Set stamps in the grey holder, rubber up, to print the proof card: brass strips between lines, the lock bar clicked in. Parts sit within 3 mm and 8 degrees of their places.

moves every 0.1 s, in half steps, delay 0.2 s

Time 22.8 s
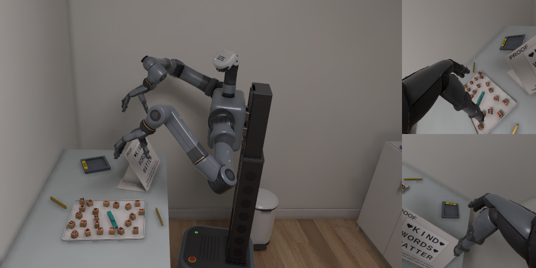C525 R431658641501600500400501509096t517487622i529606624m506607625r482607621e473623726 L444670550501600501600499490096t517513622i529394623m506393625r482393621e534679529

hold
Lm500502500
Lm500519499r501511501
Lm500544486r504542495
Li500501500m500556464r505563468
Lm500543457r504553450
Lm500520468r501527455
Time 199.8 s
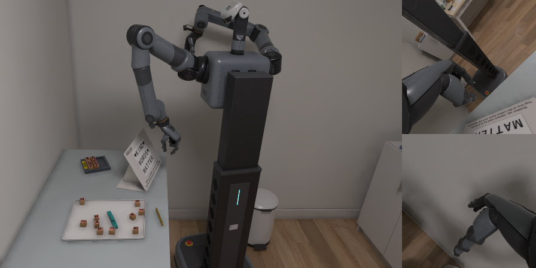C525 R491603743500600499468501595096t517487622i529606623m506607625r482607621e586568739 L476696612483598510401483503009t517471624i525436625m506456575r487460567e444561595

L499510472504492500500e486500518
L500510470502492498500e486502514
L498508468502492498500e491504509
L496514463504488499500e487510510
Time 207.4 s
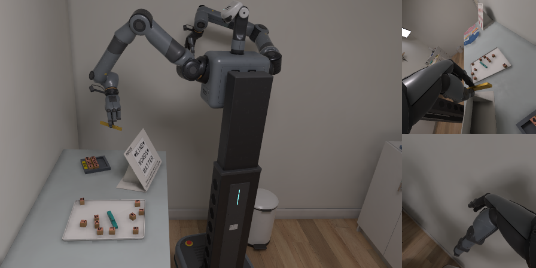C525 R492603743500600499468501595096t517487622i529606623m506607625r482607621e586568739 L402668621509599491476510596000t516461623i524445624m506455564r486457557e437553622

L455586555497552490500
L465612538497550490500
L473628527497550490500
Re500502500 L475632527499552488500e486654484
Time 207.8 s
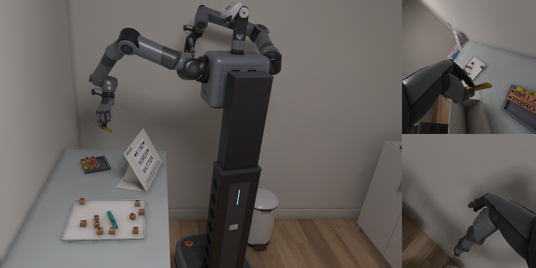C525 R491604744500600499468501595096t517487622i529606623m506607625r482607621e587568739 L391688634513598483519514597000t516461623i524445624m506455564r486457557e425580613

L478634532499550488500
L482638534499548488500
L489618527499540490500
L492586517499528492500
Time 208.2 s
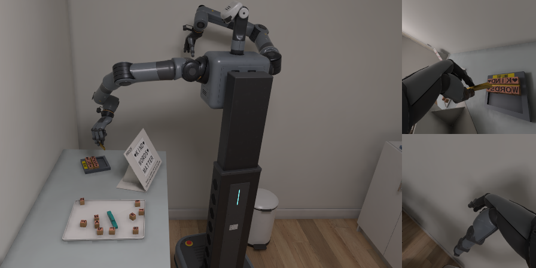C525 R491603743500600499468501595096t517487622i529606623m506607625r482607621e586568739 L386713639516596478549511587000t516461623i524445624m506455564r486457557e423611614

L497550506500516496500
L502522500
hold
hold
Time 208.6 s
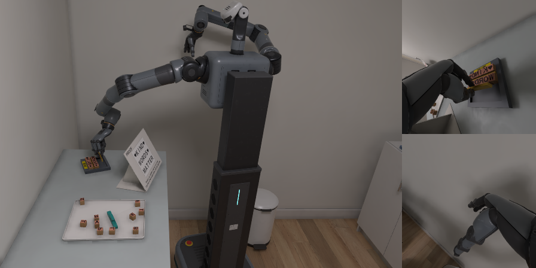C525 R491603743500600499468501595096t517487622i529606623m506607625r482607621e586568739 L384725641517595476560510579000t516461623i524445624m506455564r486457557e425620618

hold
hold
L502500500501500504500
L504500500501500508500
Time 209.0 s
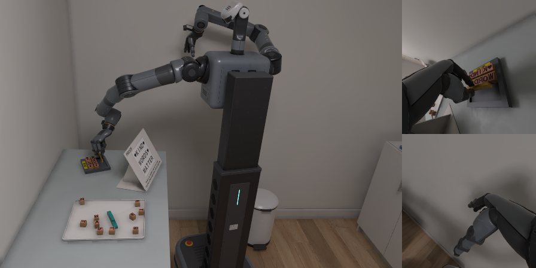C525 R491603743500600499468501595096t517487622i529606623m506607625r482607621e586568739 L385725642516596476560510579000t516461623i524445624m506455564r486457557e425620617

L506502503502500514500
L508504503504498521500
L510504503506498521500
L508504503504500517500
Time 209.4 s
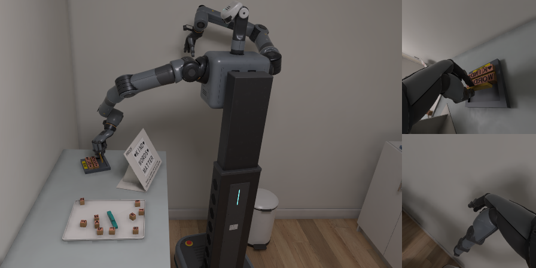C525 R491603743500600499468501595096t517487622i529606623m506607625r482607621e586568739 L385726642507597478558514580000t516461623i524445624m506455564r486457557e425620617

L502508502503500510500
L502514502
L500520500
L502524500
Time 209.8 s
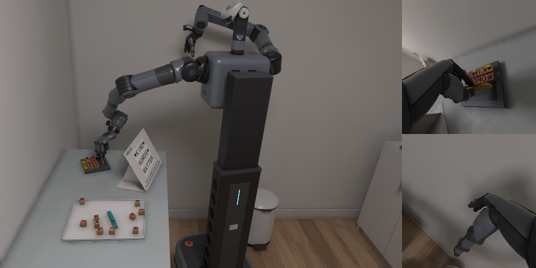C525 R491603743500600499468501595096t517487622i529606623m506607625r482607621e586568739 L386728643499598480557517580000t516461623i524445624m506455564r486457557e425621617

L502518500
L502512498
L503504494
L503500492
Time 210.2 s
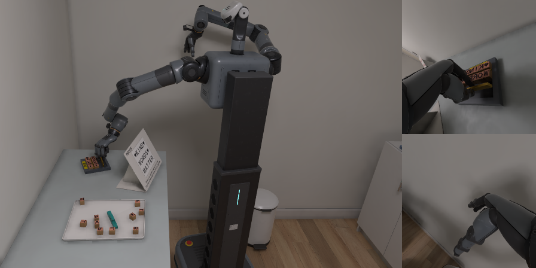C525 R491603743500600499468501595096t517487622i529606623m506607625r482607621e586568739 L386732642499598480557517580000t516461623i524445624m506455564r486457557e426624618

L503500492
L503500492
L502500496498500500500t503493498m500499499
L502500498496500500500
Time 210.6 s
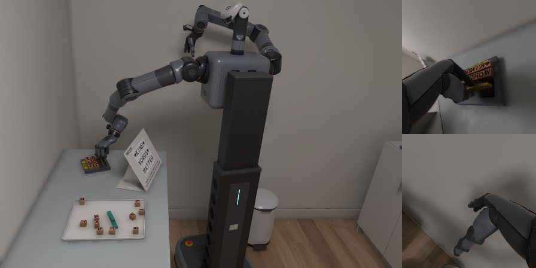C525 R491603743500600499468501595096t517487622i529606623m506607625r482607621e586568739 L387733641499598480557517580000t516461623i524445624m506455564r486457557e426624617

L502506500492500497500
L500508502489498495500
L500510504487498492500
L498508504489500495500
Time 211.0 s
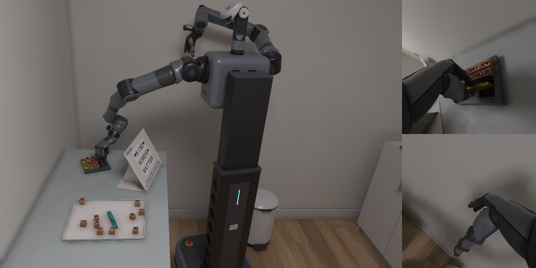C525 R492603743500600499468501595096t517487622i529606623m506607625r482607621e586568739 L387734641501597475557520580000t517462623i524445624m506454563r486457557e427627620

L500508504
L500504504
L500502500500500500500
L500502500
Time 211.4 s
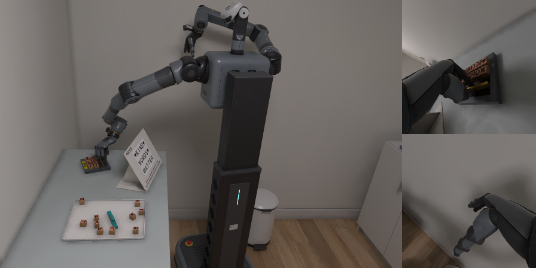C525 R492603743500600499468501595096t517487622i529606623m506607625r482607621e586568739 L386735642503595470557523579000t517461623i524445624m506454563r486457557e427629623

hold
hold
Lt501497499i499503499
L500500500t501500500i500501500
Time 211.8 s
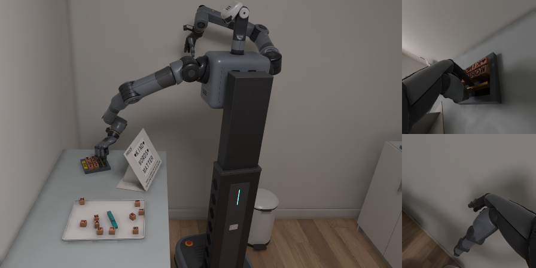C525 R492603743500600499468501595096t517487622i529606623m506607625r482607621e586568739 L386735642504595470558523579000t517461623i524445624m506454563r486457557e427630623

Lt500501500i500499500
L502500500t500502500i500499500
Lt500503500i500498499
Lt500504500i500498499
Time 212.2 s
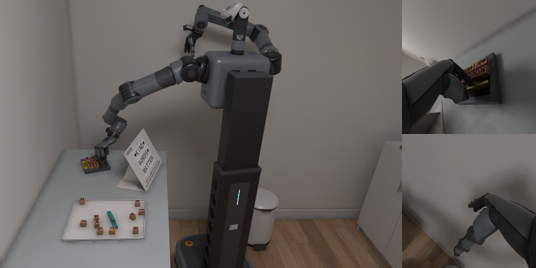C525 R491603743500600499468501595096t517487622i529606623m506607625r482607621e586568739 L386735642504595470558523579000t516462623i524442625m506454563r486457557e427629623

L500498500t500504500
L500494500t500504500i500497500
L502478500500498500500t500504501i500497501
L502464502501494504500t500509501i500494501m500501502r500501501
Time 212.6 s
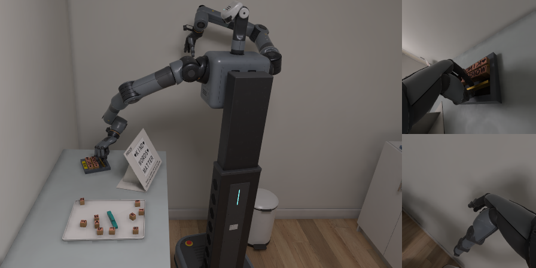C525 R492603743500600499468501595096t517487622i529606623m506607625r482607621e586568739 L386734642503595470558523579000t517464622i525441624m506454563r486457557e427629623

L501462504506484513500t500512501i501490501m500501506r500501505
L505472505511474522500t500512500i501490500m500502507r500503507
L507484507515466526500i501493500m500501507r500502507
L507494509518460530500m500500506r500501505
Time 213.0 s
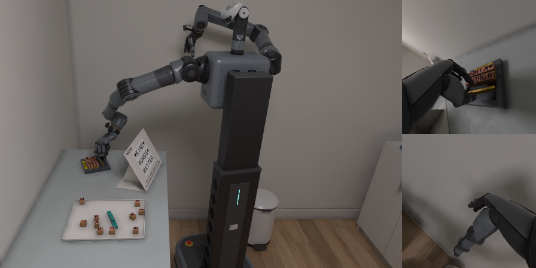C525 R492603743500600499468501595096t517487622i529606623m506607625r482607621e586568739 L387728643498597474546524585015t517475624i525432625m506456568r487459561e426624620

L507500511520456531500t500501500e507512493
L507500511523456529500r500500502e508512487
L507500509525458527500m500500501
L507500509529458526500m500500501
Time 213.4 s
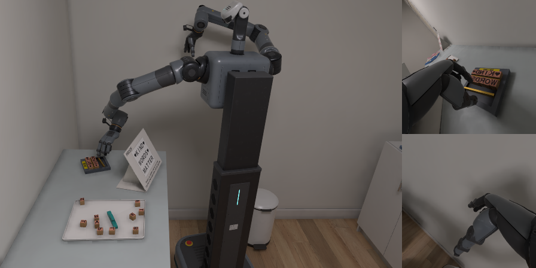C525 R491603743500600499468501595096t517487622i529606623m506607625r482607621e586568739 L388727645482597486512517598020t517479623i526429624m506456574r487460566e427626618

L507500509529458526500
L507500509529458524500
L509504511532460520500
L507506509532464518500
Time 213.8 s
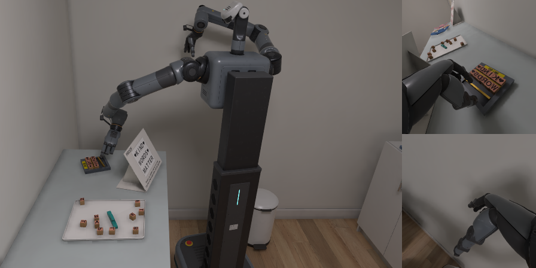C525 R492603743500600499468501595096t517487622i529606623m506607625r482607621e586568739 L389727648465594499476492597020t517479623i526429624m506456575r487460567e428626614

L505504507525474513500
L502500502515484508500
L502500502507492505500
hold
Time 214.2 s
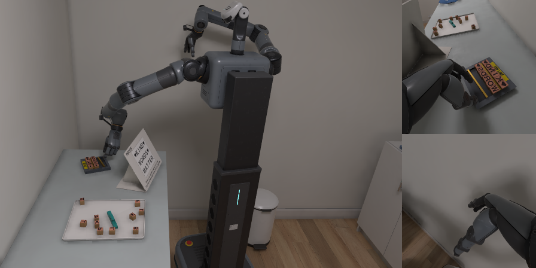C525 R491603743500600499468501595096t517487622i529606623m506607625r482607621e586568739 L389727650456590507462475589020t517479623i526429624m506456575r487460567e429625610

L500500500
hold
hold
hold
hold
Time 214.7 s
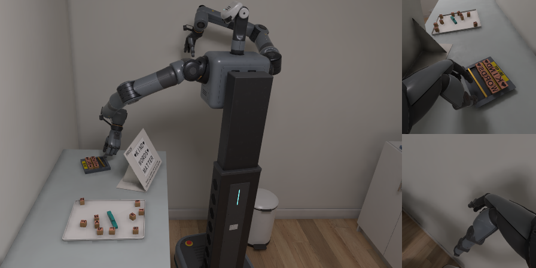C525 R491603743500600499468501595096t517487622i529606623m506607625r482607621e586568739 L389727650456589507461474588020t517479623i526429624m506456575r487460567e429625609

L502498498
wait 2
L500500500
hold
L500504500500498498500
L502508498
L502512498500498498500
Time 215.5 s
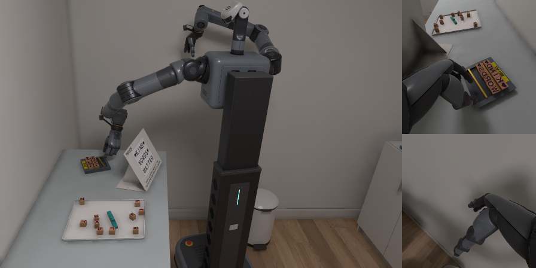C525 R491603743500600499468501595096t517487622i529606623m506607625r482607621e586568739 L389727650456589507461474588020t517479623i526429624m506456575r487460567e429625609

L500516498
L500516500500498500500
L500516500
L498514500
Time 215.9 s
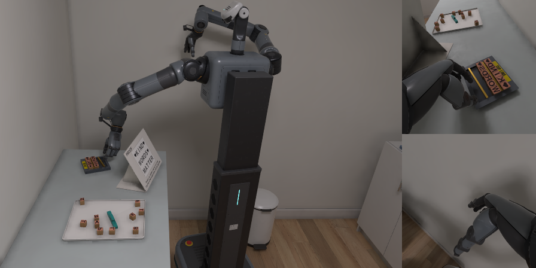C525 R491603743500600499468501595096t517487622i529606623m506607625r482607621e586568739 L390730649457590506459474588020t517479623i526429624m506456575r487460567e429627610

L496514498
L496512498
L496508498
L496504498
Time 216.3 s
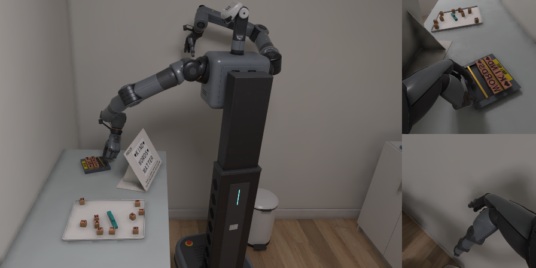C525 R491603743500600499468501595096t517487622i529606623m506607625r482607621e586568739 L389734649457590506459474587020t517479623i526429624m506456575r487460567e430630611

L494502497
L493500495
L491498495
L489498493
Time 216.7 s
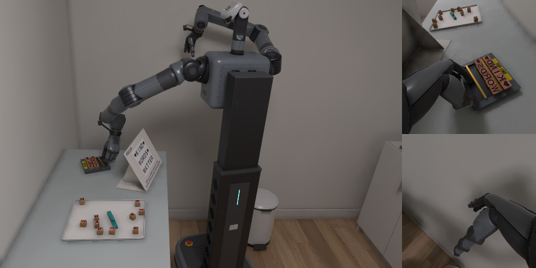C525 R491603743500600499468501595096t517487622i529606623m506607625r482607621e586568739 L388735648456590506459474587020t517479623i526429624m506456575r487460567e430630612

L487500492
L487500492
L487500494
L491500495
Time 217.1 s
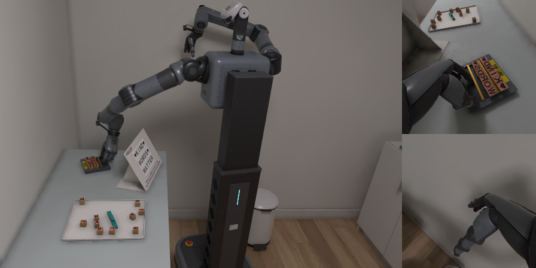C525 R491603743500600499468501595096t517487622i529606623m506607625r482607621e586568739 L385735647456590506459474587020t517479623i526429624m506456575r487460567e430630612

L494500497
L496498498
hold
hold
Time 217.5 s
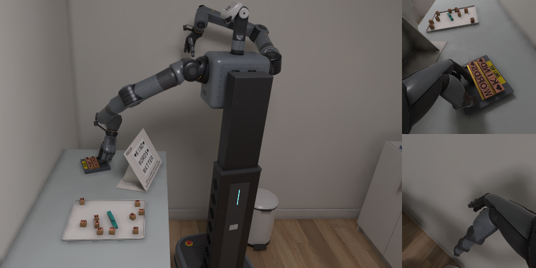C525 R491603743500600499468501595096t517487622i529606623m506607625r482607621e586568739 L384735646457590506459474587020t517479623i526429624m506456575r487460567e430630612

Li500500501
hold
L502500500
L504498502i500499500
L506490503
L506476503e499488488
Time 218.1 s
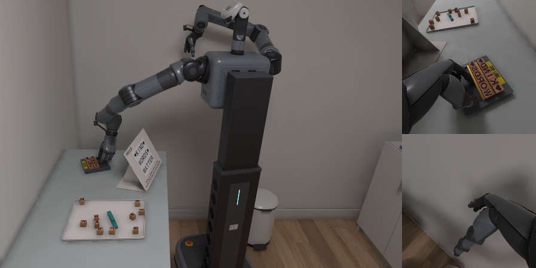C525 R492603743500600499468501595096t517487622i529606623m506607625r482607621e586568739 L384734646456590506459474587020t517479623i526429625m506456575r487460567e430629612

L504460497
L504448486
L505450462498500498500t501499500i500503499
L507464430497498496500t501495500i500506499m500500498r500500499
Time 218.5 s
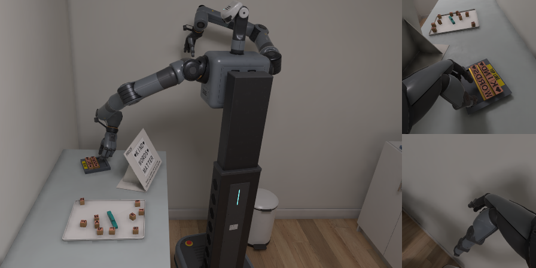C525 R491603743500600499468501595096t517487622i529606623m506607625r482607621e586568739 L385726645456590506459474587020t517479623i526428625m506456575r487460567e429624608

L508480402495496493500t500499500i500502500m500501500r500499500
L510490382495496491500t500496500i500504500m500500499r500500499
L512496372495496491500t499501500i500498500m500500501r500500501e514452453
L512498370493496491500i500499500
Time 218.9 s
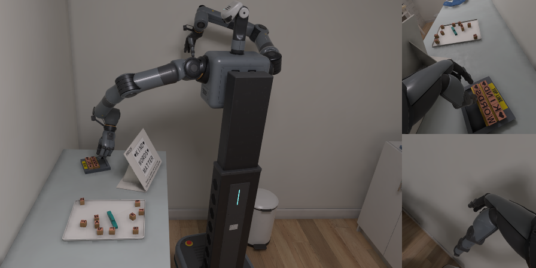C525 R491603743500600499468501595096t517487622i529606623m506607625r482607621e586568739 L386721626460592502456478587015t517476623i525432625m506457574r487459566e429611599

L512498370493496491500t500501500
L512496372493498493500
L512496370493498493500
L512498370493496491500
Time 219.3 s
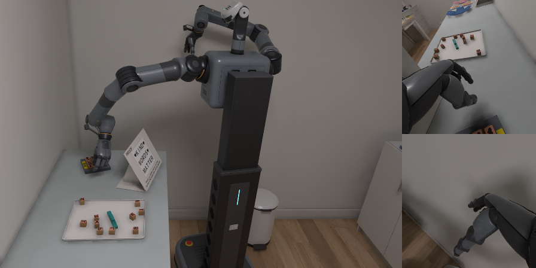C525 R491603743500600499468501595096t517487622i529606623m506607625r482607621e586568739 L389721598465594497453485587016t517476623i526431625m506456575r487460567e432602591

L511504374495496491500e524496465
L511512378495496493500
L510520400495496495500
L508520433496498498500
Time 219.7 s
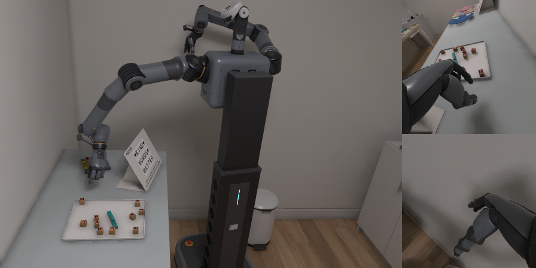C525 R492603743500600499468501595096t517487622i529606623m506607625r482607621e586568739 L392722568471595492449492586016t517476623i526431625m506456575r487460567e437601584

L504516464
L502506486498500500500
hold
hold
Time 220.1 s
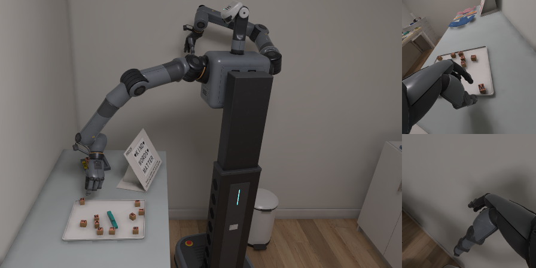C525 R491603743500600499468501595096t517487622i529606623m506607625r482607621e586568739 L393725560472596490449494586016t517476623i526431625m506456575r487460567e439605582

hold
hold
L496504498
L493508493
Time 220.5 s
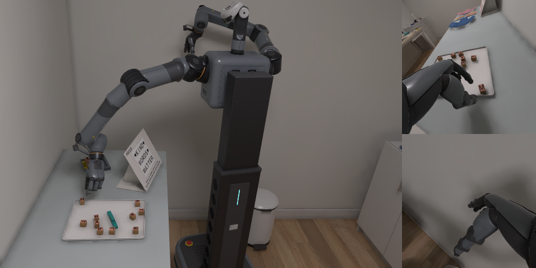C525 R492603743500600499468501595096t517487622i529606623m506607625r482607621e586568739 L393725561472596490449494586016t517476623i526431625m506456575r487460567e439605582

L488512484
L483518478
L484522480
L488522484t500498500i500502500
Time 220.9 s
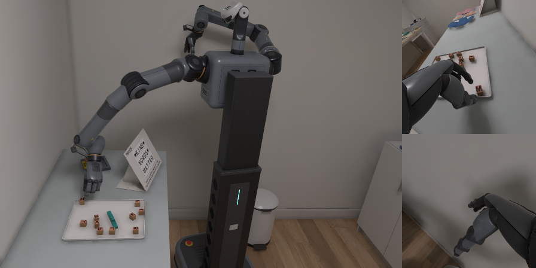C525 R492603743500600499468501595096t517487622i529606623m506607625r482607621e586568739 L390728557473596490449494586016t517476623i526431625m506456575r487460567e440609582

L493522491t500495500i500504500
L498522498
L500516500t500496500i500504500
L500508500t500497500i500504500
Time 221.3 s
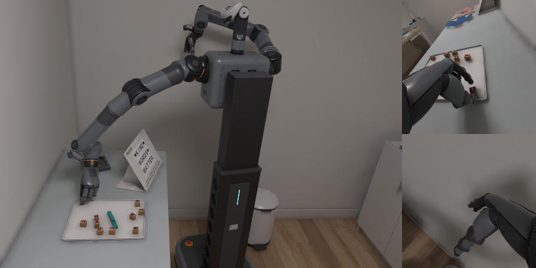C525 R491603743500600499468501595096t517487622i529606623m506607625r482607621e586568739 L388732555473596490449494586011t517473623i525434625m506456575r487460567e441616583

L500504500t500497500i500504500
Lt500499500i500501500
Lt501496499i500504499m500500499r500500498
Lt501492498i499508497m500500497r500500497
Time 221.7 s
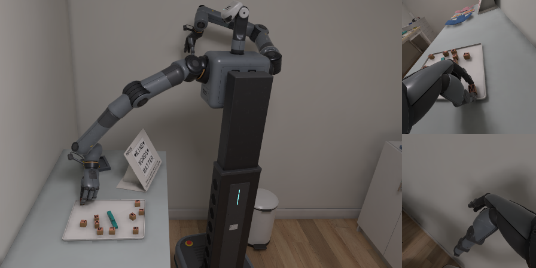C525 R492603743500600499468501595096t517487622i529606623m506607625r482607621e586568739 L388734555472596490449494586009t517471624i525436625m506456575r487460567e441617583

Lt501490498i499509497
Lt501490498i499510497m500500497r500500497
L500496500m500500497r500500497
L500488500t502490497m500500497r500500497
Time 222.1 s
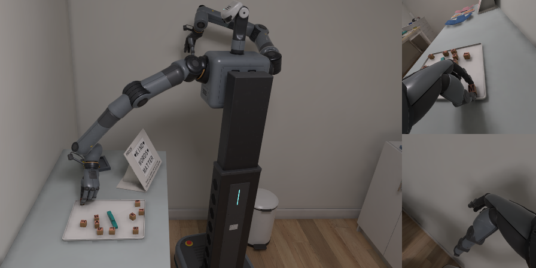C525 R491603743500600499468501595096t517487622i529606623m506607625r482607621e586568739 L388734555472596490449494586007t516470623i525437625m506456572r487460564e441617583

L500478500i499510497m500500497r500500497
L500458502
L501442506500502500500m500500497r500500497
L500444530500512496500
